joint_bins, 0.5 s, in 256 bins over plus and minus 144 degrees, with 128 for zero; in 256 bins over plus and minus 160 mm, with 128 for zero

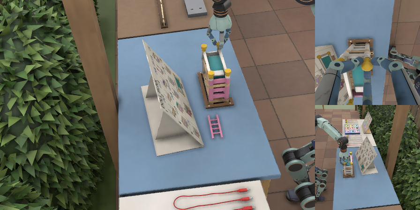R joints 40 31 75 7 65 169, 434 -370 185, 0 0 -100, -85 53 -1, 21, tips 0 -19 146, 15 9 146, -16 9 146. Torso joints 196. Base. Camera 720 925 1164, 1 -70 -71, -99 8 -10

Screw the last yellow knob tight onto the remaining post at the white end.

128 128 128 128 128 112 52 128 115 132 141 134 133 116 138 133 128 128 128 128
